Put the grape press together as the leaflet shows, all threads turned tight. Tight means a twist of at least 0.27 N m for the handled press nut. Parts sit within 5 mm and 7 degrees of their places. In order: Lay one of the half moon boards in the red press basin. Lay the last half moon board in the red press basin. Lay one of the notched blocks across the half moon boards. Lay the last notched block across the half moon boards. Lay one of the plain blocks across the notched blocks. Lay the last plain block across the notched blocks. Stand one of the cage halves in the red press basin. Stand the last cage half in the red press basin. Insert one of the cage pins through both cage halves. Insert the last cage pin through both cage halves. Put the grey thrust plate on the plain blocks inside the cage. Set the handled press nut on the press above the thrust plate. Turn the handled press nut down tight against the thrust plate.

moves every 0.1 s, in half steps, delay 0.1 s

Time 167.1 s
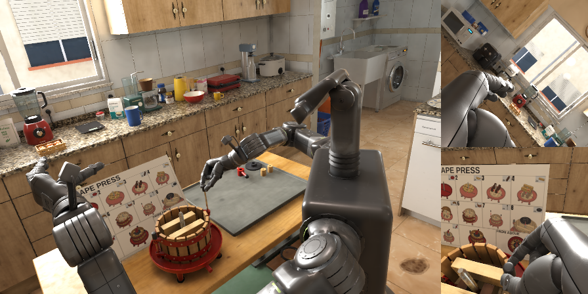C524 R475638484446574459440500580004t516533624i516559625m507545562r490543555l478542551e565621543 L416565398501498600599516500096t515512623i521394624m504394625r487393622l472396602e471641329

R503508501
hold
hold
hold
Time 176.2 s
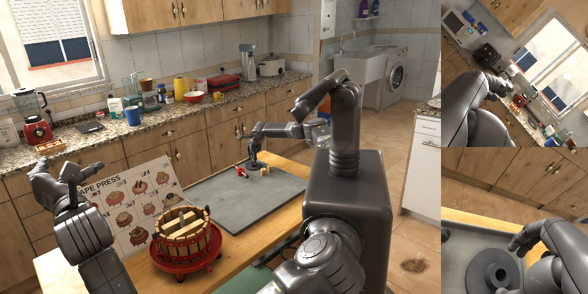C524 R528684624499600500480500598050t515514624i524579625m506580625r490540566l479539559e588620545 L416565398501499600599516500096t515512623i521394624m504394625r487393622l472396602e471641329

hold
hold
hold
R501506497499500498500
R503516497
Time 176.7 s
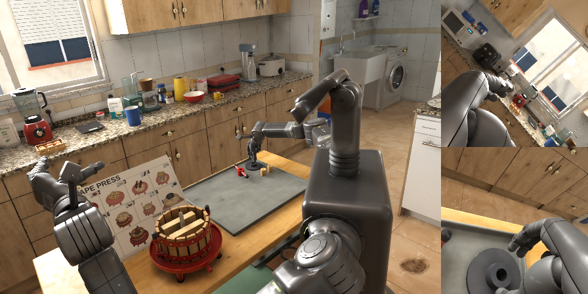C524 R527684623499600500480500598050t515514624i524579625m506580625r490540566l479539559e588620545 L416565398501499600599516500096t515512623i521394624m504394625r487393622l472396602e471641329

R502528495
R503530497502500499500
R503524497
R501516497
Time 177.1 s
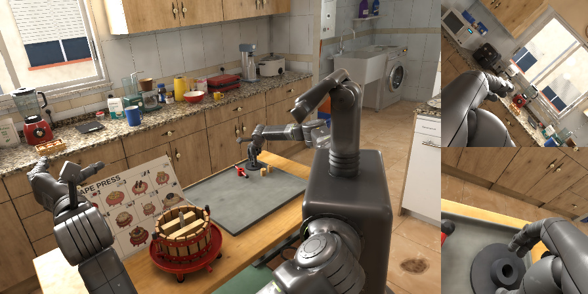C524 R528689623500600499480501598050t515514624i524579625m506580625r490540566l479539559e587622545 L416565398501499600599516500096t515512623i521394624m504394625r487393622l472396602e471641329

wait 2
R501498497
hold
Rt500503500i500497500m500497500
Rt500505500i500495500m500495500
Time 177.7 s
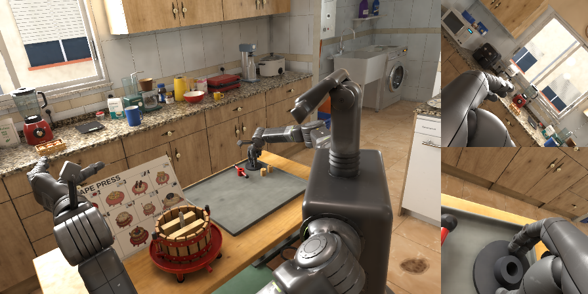C524 R528692623500600500480500598050t515514624i524579625m506579625r490540566l479539559e587623544 L416565398501498600599516500096t515512623i521394624m504394625r487393622l472396602e471641329

hold
Rt500505500i500495500m500495500
Rt500504500i500495500m500495500
Rt500504500i500495500m500495500
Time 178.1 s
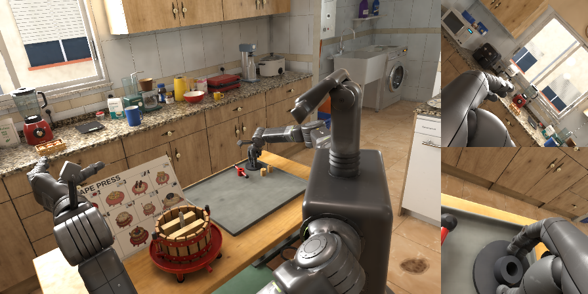C524 R528692623500600500480500598041t515518624i524575626m506574625r490540566l479539559e587623544 L416565398501498600599516500096t515512623i521394624m504394625r487393622l472396602e471641329

Rt500504500i500494500m500495500
Rt500505500i500494500m500495500
Rt500501500i500499500m500495500
Rt500506499i499497499m500498499
Rt501517496i499493498m500495497r500500498l500501498
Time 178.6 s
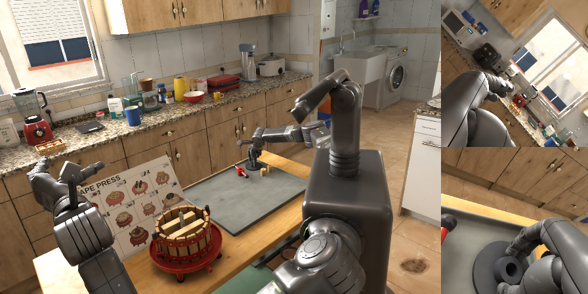C524 R528692623500600500480500598033t515521625i524569626m506568626r490540566l479539559e587623544 L416565398501498600599516500096t515512623i521394624m504394625r487393622l472396602e471641329

Rt502526493i499488497m500490496r500500497l500500497
R501496497t503527492i499487497m500489496
R501486497i498486496m499488496r500500497l501500498
R499474496m499487495r500500497l501501498
R492458484500496500500l501501498
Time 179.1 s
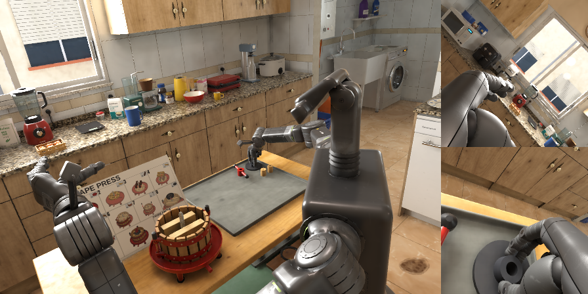C524 R528692623501600500480500598029t515524624i524569626m506568625r491540563l479539556e587623544 L416565398501499600599516500096t515512623i521394624m504394625r487393622l472396602e471641329

R483448466500490500500r500500497l500500498
R475438441501480502500
R465440421500474500500r499500497l500500498
R456448407500468500500
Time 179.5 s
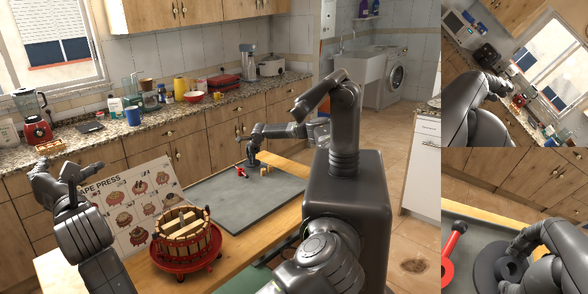C524 R526685619501600500475500597029t515524624i524569625m506568625r491540560l479540554e592619544 L416565399501499600599516500096t515512623i521394624m504394625r487393622l472396602e471641329

R452456402500466500500
R451460399498466501500r500501499l500501499
R451460399498466501500
R451462401498466501500
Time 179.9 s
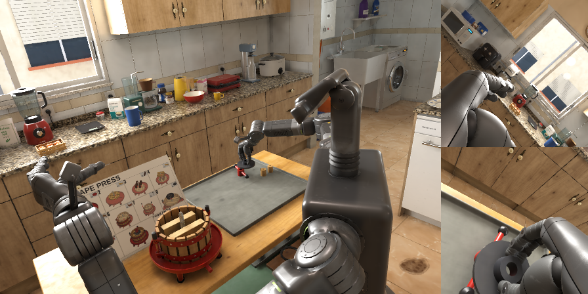C524 R516675597501600500452500588029t515524624i524569625m506568625r490540558l479540552e599615544 L416565398501499600599516500096t515512623i521394624m504394625r487393622l472396602e471641329

R451462399500466500500t502526492r500501499l500501499
R453462398500466500500
R453462398498466501500
R453462400498466501500r500502499e485496505
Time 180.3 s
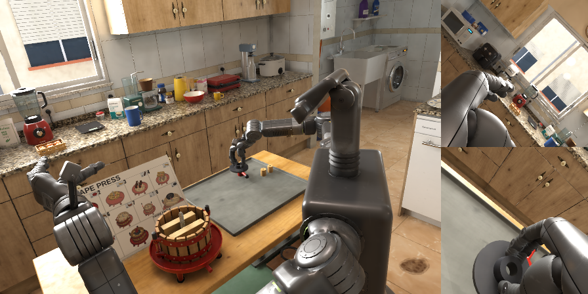C524 R507669580501600501435500576029t515524624i524569625m506568625r490541557l478541551e600614543 L416565398501499600599516500096t515512623i521394624m504394625r487393622l472396602e471641329

R451462401498466501500e479494506
R451462399500466500500e472500506
R452466396500466500500
R453468400500466500500
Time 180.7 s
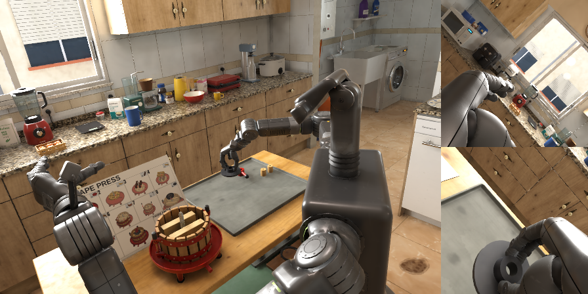C524 R496661557500600500416500555029t515524624i524569625m506568625r490543556l478542551e596614544 L416565398501499600599516500096t515512623i521394624m504394625r487393622l472396602e471641329

R451464399498466501500
R451464399498466501500
R453466398500466500500
R452466396500466500500
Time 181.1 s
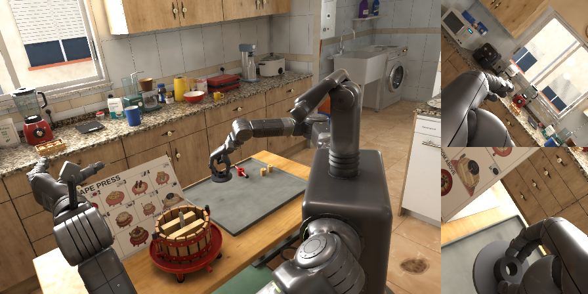C524 R487656539500600500407500536029t515524624i524569625m506568625r490543556l478542551e586616545 L416565398501498600599516500096t515512623i521394624m504394625r487393622l472396602e471641329

R453466398500466500500e429498498
R453468400498466501500e430494495
R453466400499466503500e424494491
R453466398498466501500e418496485
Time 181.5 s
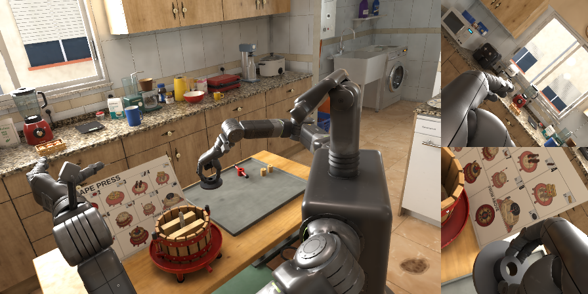C524 R476649516501600500400501510029t515524624i524569625m506568625r490543556l478542551e571616545 L416565398501498600599516500096t515512623i521394624m504394625r487393622l472396602e471641329

R453468398500466500500e414496480
R453466400500466500500e415492476
R453470400500466500500e415494471
R453472400501466502500e414492463
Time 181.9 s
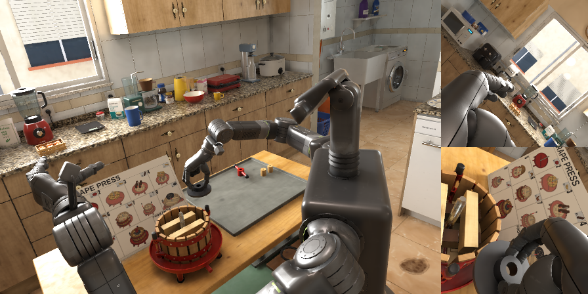C524 R466644495501600500401501485029t515524624i524569625m506568625r490543556l478542551e554615541 L416566398501498600599516500096t515512623i521394624m504394625r487393622l472396602e471641329

R454480402499468503500e419494459
R461492414498472501500t501525492
R469502431500476500500
R478504451500482500500
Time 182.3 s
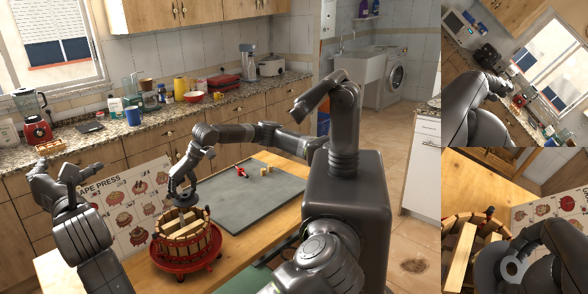C524 R458640477500600500406500465029t515524624i524569625m506568625r490543556l478542551e537614532 L416565398501498600599516500096t515512623i521394624m504394625r487393622l472396602e471641329

R488502466499488503500
R496498484499494503500
hold
R503494501500500500500
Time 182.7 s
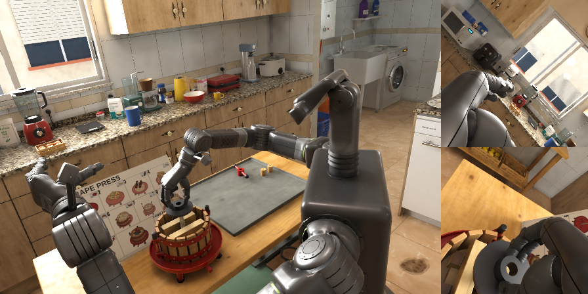C524 R453642467500600500411500454029t515524624i524568625m506568625r490543556l478542551e531615528 L416566398501498600599516500096t515512623i521394624m504394625r487393622l472396602e471641329

hold
hold
R503500501
R503506503
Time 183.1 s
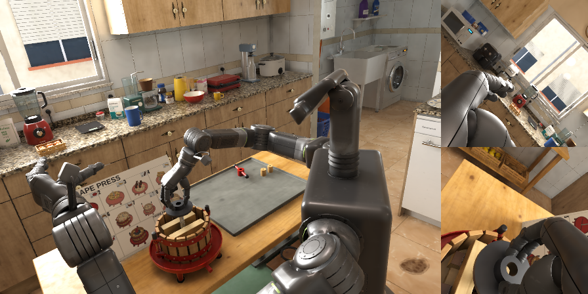C524 R453642467500600500411500454029t515524624i524568625m506568625r490543556l478542551e531615528 L416565398501498600599516500096t515512623i521394624m504394625r487393622l472396602e471641329

R504510505499500503500
R504512505
R505516502
R504520501
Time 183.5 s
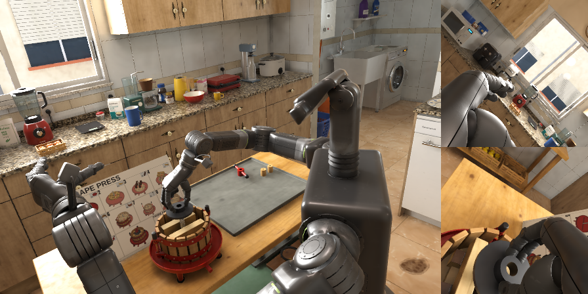C524 R453645468499600500411499454029t515524624i524568625m506568625r490543556l478542551e532616529 L416565398501498600599516500096t515512623i521394624m504394625r487393622l472396602e471641329

R503522501
R503524501
R503524501
R504524499
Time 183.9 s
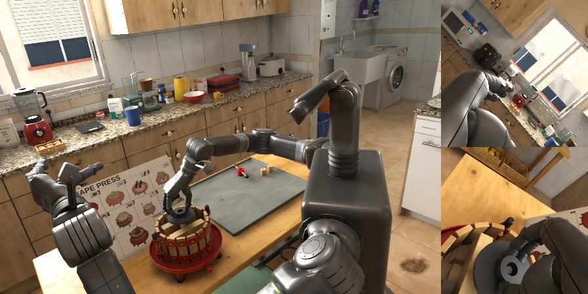C524 R453650468499600500411499454029t515524624i524568625m506568625r490543556l478542551e533619529 L416566398501498600599516500096t515512623i521394624m504394625r487393622l472396602e471641329

R502520499
R503516501
R503512501
R504510501
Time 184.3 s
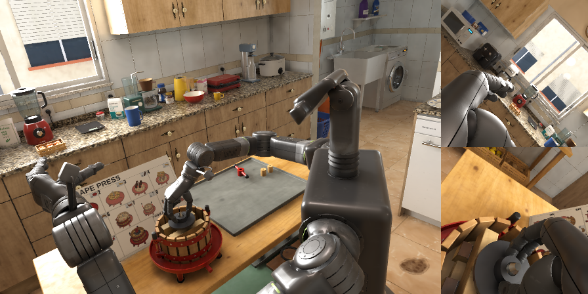C524 R453655468499600499411499454029t515524624i524568625m506568625r490543556l478542551e534622529 L416565398501498600599516500096t515512623i521394624m504394625r487393622l472396602e471641329

R504508499
R503504501
hold
hold
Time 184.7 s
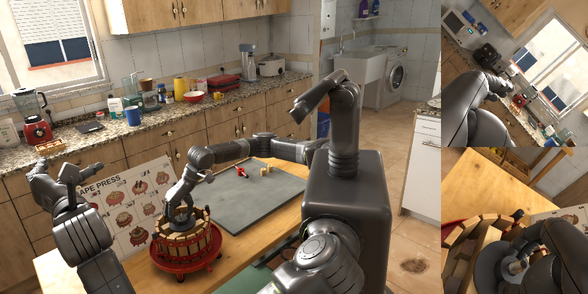C524 R453658468499600500411499454029t515524624i524568625m506568625r490543556l478542551e534623529 L416565398501498600599516500096t515512623i521394624m504394625r487393622l472396602e471641329

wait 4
R503496503
hold
hold
hold
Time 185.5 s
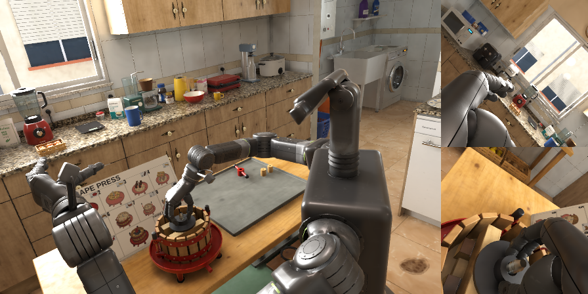C524 R453658468499600499411499454029t515524624i524569625m506568625r490543556l478542551e534623529 L416565398501498600599516500096t515512623i521394624m504394625r487393622l472396602e471641329

R503498501t501513497i499493498m500493498
Rt499500500i500499500m500499500
Rt500499500i500501500m500501500
Rt500499500i500502500m500502500
Rt500499500i500502500m500502500
Rt500498500i500503500m500503500
Rt500492500i500508500m500508500r500498504l500499503
Rt500494500i500507500
Rr500498507l501498506
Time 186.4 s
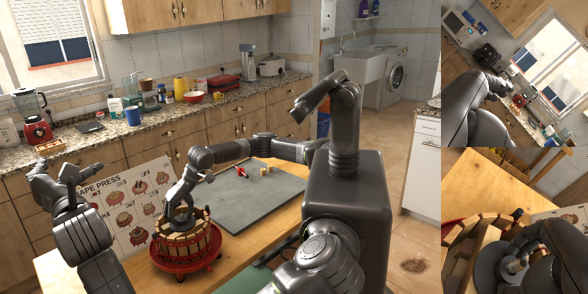C524 R453658468499600499411499454039t515519625i524574626m506573626r490543556l478541551e534623529 L416566398501498600599516500096t515512623i521394624m504394625r487393622l472396602e471641329

hold
Rr500499504l500500503
Rl500500502
R504488501m501500500r500500502l500500502e498490501
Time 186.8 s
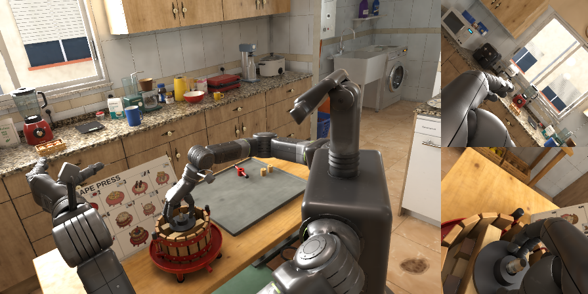C524 R453658468499600500411499454048t514515624i524579626m506578626r490540563l479540557e534623529 L416565398501498600599516500096t515512623i521394624m504394625r487393622l472396602e471641329

R504472501e496480501
R505454509r500500502
R513442523500502500500
R522450549500506500500
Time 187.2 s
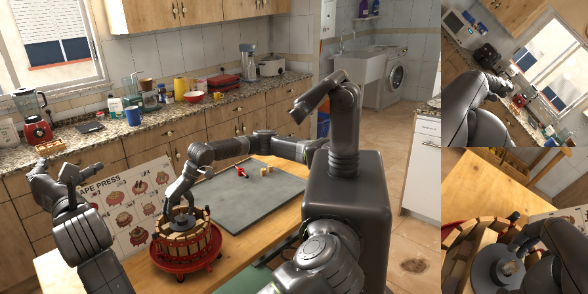C524 R454654468499600500411499454048t514515624i524579626m507578626r490540565l479540559e534620530 L416566398501498600599516500096t515512623i521394624m504394625r487393622l472396602e471641329

R533470575500510500500
R543496595500512500500
R546514603500512500500
R545522601500512500500e582504534
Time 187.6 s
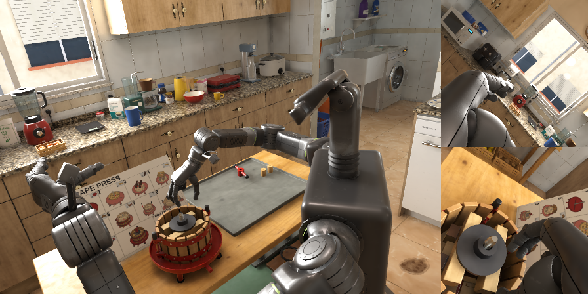C524 R459647482499600500408499460048t514515624i524579626m507578626r490540566l479540559e544618536 L416565398501498600599516500096t515512623i521394624m504394625r487393622l472396602e471641329

R544524599500512500500e583500530
R545526601502512499500
R544526599502512499500
R545526601500514500500
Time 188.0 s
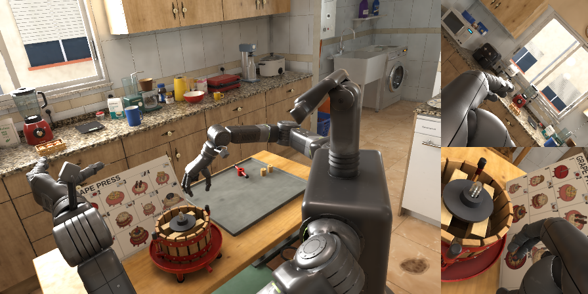C524 R467651500499600500406499467048t514515624i524579626m507578626r490540566l479540559e561619543 L416565398501498600599516500096t515512623i521394624m504394625r487393622l472396602e471641329

R544526599500514500500
R544526599500512500500
R545524601500512500500
R544524599499512498500
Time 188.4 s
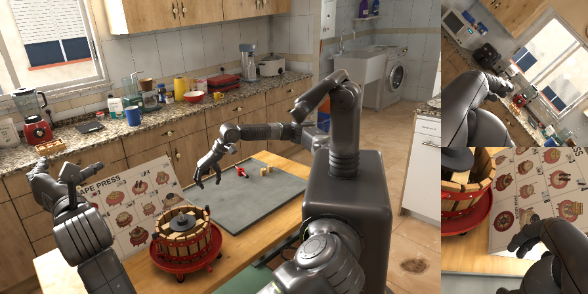C524 R475657521499600500403499476048t514515624i524579626m507578626r490540566l479540559e576619545 L416565398501498600599516500096t515512623i521394624m504394625r487393622l472396602e471641329

R542524598502512499500
R542526598502512499500
R543526597500512500500
R543526597500512500500
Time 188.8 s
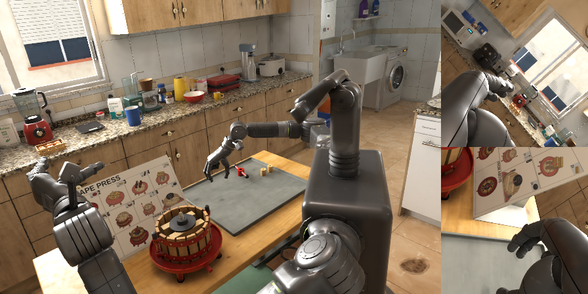C524 R485663545499600500401499485048t514515624i524579626m507578626r490540566l479540559e586619545 L416565398501498600599516500096t515512623i521394624m504394625r487393622l472396602e471641329

R544526599500514500500e523494498
R543528597500514500500e516494498
R544528599502512499500e512498498
R543530595502512499500e502506499
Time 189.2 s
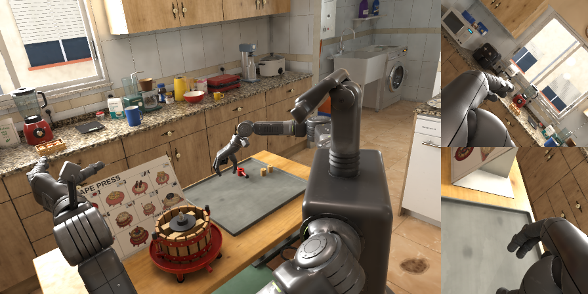C524 R494669565499600500400499495048t514515624i524579626m507578626r490540566l479540559e591618545 L416565398501498600599516500096t515512623i521394624m504394625r487393622l472396602e471640329

R543532595502512499500e496510499
R541532596500512500500e484508502
R540532594500512500500e475514501
R538530586502512499500
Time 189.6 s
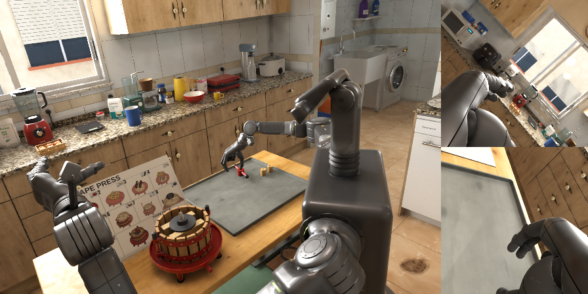C524 R502676585500600500400500503048t514515624i524579626m507578626r490540566l479540559e590619545 L416565398501498600599516500096t515512623i521394624m504394625r487393622l472396602e471641329

R534528571502510499500
R524520555502508499500
R518512538
R510506522
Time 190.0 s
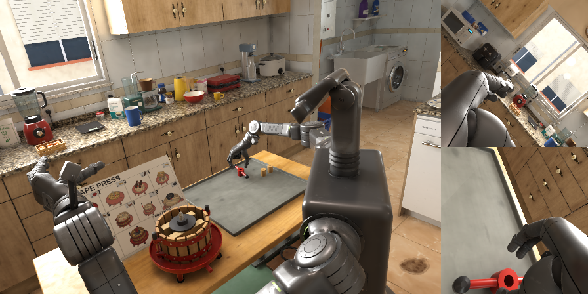C524 R508682600500600500400500509048t514515624i524579626m507578626r490540566l479540559e584623545 L416565398501499600599516500096t515512623i521394624m504394625r487393622l472396602e471641329

R505500509500502500500
hold
hold
hold
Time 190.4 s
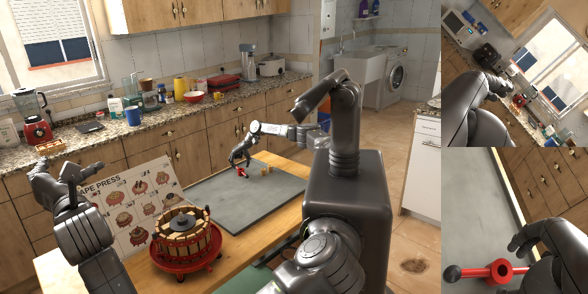C524 R510684605500600500401500511048t514515624i524579626m507578626r490540566l479540559e581624544 L416565398501499600599516500096t515512623i521394624m504394625r487393622l472396602e471641329

hold
hold
R499496496
hold
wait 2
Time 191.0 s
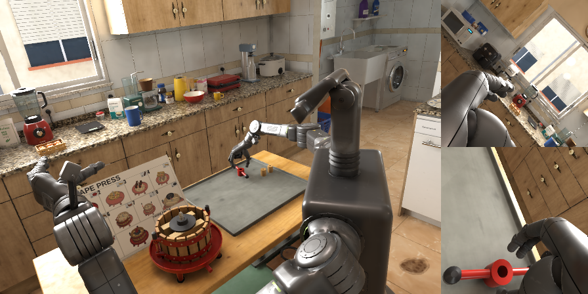C524 R510684604500600500401500511048t514515624i524579626m507578626r490540566l479540559e581624544 L416565398501499600599516500096t515512623i521394624m504394625r487393622l472396602e471641329

R501506496
R502516495
R501526496
R501530497
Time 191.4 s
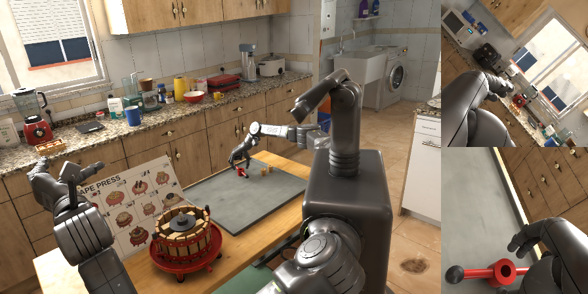C524 R510686604500600500401500511048t514515624i524579626m507578626r490540566l479540559e581625544 L416565398501499600599516500096t515512623i521394624m504394625r487393622l472396602e471641329

R501526496
R501516497
R501506497
hold
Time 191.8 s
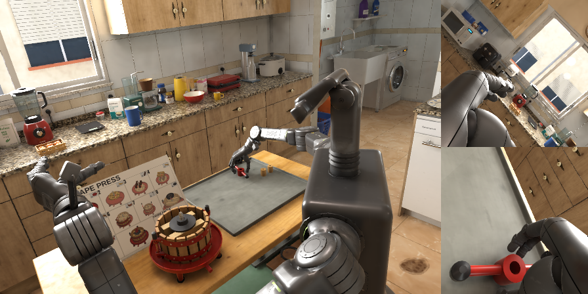C524 R510691604500600500401500511048t514515624i524579626m507578626r490540566l479540559e579627544 L416565398501499600599516500096t515512623i521394624m504394625r487393622l472396602e471641329

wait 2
Rt501503500i499497500m500497500
Rt501505500i499494500m500494500
Rt500505500
Rt500505500i500494500m500494500
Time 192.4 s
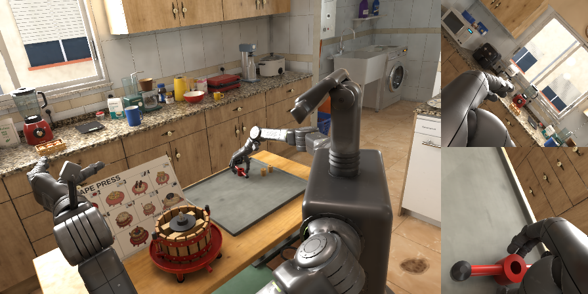C524 R510691604500600500401500511041t515518625i523575626m507574626r490540566l479540559e579628544 L416565398501499600599516500096t515512623i521394624m504394625r487393622l472396602e471641329

Rt500504500i500494500m500494500
Rt500504500i500494500m500494500
Rt500504500i500494500m500494500
Rt500502500i500494500m500500499
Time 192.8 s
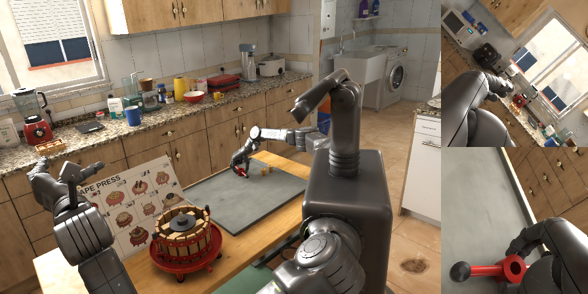C524 R510691604500600500401500511031t515522625i523568626m507568626r490540566l479540559e579628544 L416565398501499600599516500096t515512623i521394624m504394625r487393622l472396602e471641329

Rt500506499i500497499m500497499
Rt501516496i499494498m499493497r500500498l500500498
Rt502524493i499490496m499489496r500500497
Rt502519495i499491497m499492497l501500497
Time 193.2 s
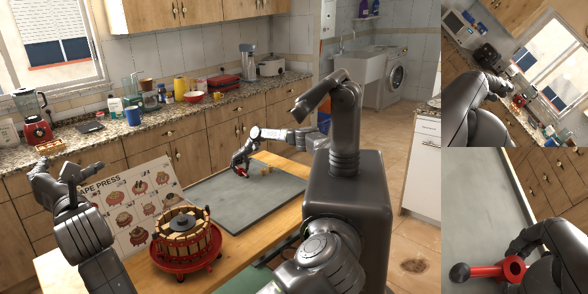C524 R510691604500600500401500511028t515524624i524567626m506566625r490540565l478540558e579628544 L416565398501499600599516500096t515512623i521394624m504394625r487393622l472396602e471641329

R499494498t502519495i499490497m500491497r500500497
R501484497r500500497l501501498
R500472494l500500498
R494458483502498499500t502520495i498489497m500491497r500500497l500500498
R487450464502494499500t502522494i498488497m500489497l500500498
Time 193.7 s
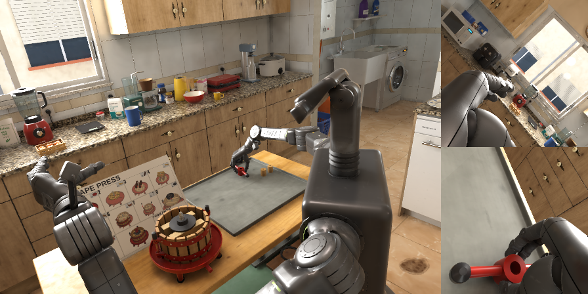C524 R510690604500600500401500511027t515524624i524567625m506566625r491540561l479540555e580627544 L416565399501499600599516500096t515512623i521394624m504394625r487393622l472396602e471641329

R476448439500490500500t503525492i498486496m500488495r500500497l500501498
R468450418500488500500t503526492l500501498
R462450405500484500500m499488495r499501498l500501498
R460450402501484502500e522476503
